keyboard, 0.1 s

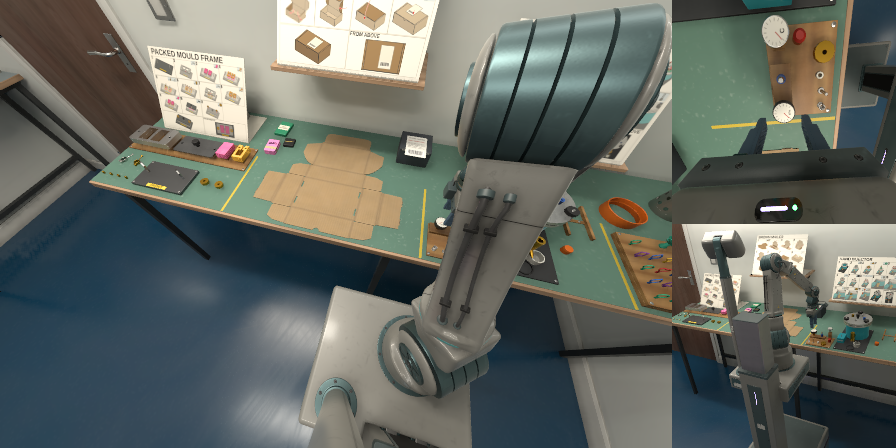R 331 543 375, 1 100 0, -26 0 -97, 49. Base. Camera 635, 0 85 53, 100 0 0

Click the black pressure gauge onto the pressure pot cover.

-
